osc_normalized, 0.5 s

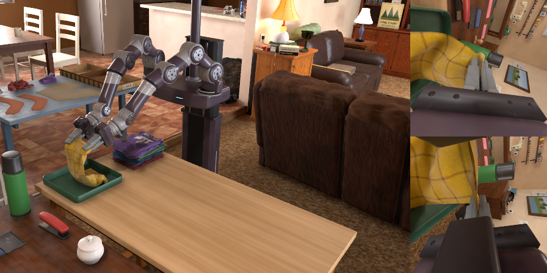R 724 -69 978, 91 9 -41, 41 0 91, 7. L 729 50 990, 91 -11 -40, 40 -1 92, 7. Base. Camera 1645 1269 1711, -75 -52 -40, -58 81 5

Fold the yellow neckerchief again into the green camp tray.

[0.160, 0.000, -0.147, 0.000, 0.000, 0.000, 0.91, 0.158, 0.005, -0.145, 0.000, 0.000, 0.000, 0.86, 0.000, 0.000, 0.000]
